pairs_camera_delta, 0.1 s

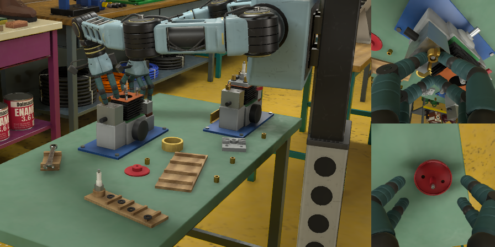R -175 -99 2107, -3 95 32, -72 -25 65, 75, tips 18 -46 131, 19 46 131, -19 46 131, -19 -46 131. L -221 -79 1739, 26 89 37, -21 -32 92, 10, tips 19 13 131, 19 -13 131, -19 -4 128, -19 8 128. Base. Camera 648, 3 -95 -32

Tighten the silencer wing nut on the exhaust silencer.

R: position x=+0 y=+0 z=+0 grip=+1 thumb thumb_x=+0 thumb_y=+0 thumb_z=+0 index index_x=+0 index_y=+0 index_z=+0 middle middle_x=+0 middle_y=+0 middle_z=+0 ring ring_x=+0 ring_y=+0 ring_z=+0 | L: position x=-1 y=+4 z=-9 rotation rx=-1.0 ry=+34.0 rz=+11.9 grip=-10 thumb thumb_x=+0 thumb_y=-12 thumb_z=-5 index index_x=+0 index_y=+19 index_z=-9 middle middle_x=+0 middle_y=+9 middle_z=-5 ring ring_x=+0 ring_y=-9 ring_z=-5 | base forward=+0 left=+0 turn_left=+0.0
